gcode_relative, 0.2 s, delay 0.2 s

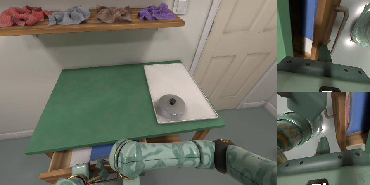R 262 -1 825, -1 0 -100, 100 1 -1, 0. L 308 164 769, 43 -1 -90, -90 -2 -43, 0. Base. Head -8 45. Camera 146 -11 1373, 70 -10 -71, -14 -99 0

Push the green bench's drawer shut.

T2 G91 G1 X15.7 Y0.3 Z-1.1 A0.0 B-4.6 C-0.1 S0.0
